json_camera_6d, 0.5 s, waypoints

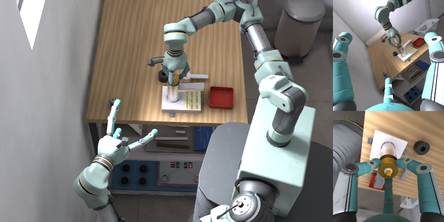R 28 -126 1779, -1 57 82, 23 -80 56, 33, tips 0 -25 146, 21 12 146, -21 12 146. L -113 37 1436, 41 -70 58, 91 36 -22, 142, tips 0 82 147, 71 -41 147, -71 -41 147. Base. Camera 1535, 1 -57 -82
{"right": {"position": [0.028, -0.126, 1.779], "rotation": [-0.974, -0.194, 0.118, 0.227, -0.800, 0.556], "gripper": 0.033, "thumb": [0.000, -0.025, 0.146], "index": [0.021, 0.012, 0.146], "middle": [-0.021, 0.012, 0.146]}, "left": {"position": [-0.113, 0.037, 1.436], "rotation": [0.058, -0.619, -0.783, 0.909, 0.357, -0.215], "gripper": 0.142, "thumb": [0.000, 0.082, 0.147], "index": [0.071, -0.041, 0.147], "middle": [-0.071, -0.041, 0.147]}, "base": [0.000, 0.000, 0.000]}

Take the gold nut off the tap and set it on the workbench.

{"right": {"position": [0.027, -0.128, 1.776], "rotation": [-0.565, 0.675, -0.474, -0.825, -0.474, 0.308], "gripper": 0.019, "thumb": [0.000, -0.010, 0.140], "index": [0.003, 0.001, 0.137], "middle": [-0.001, 0.000, 0.136]}, "left": {"position": [-0.113, 0.037, 1.436], "rotation": [0.058, -0.618, -0.784, 0.909, 0.357, -0.214], "gripper": 0.142, "thumb": [0.000, 0.082, 0.147], "index": [0.071, -0.041, 0.147], "middle": [-0.071, -0.041, 0.147]}, "base": [0.000, 0.000, 0.000]}
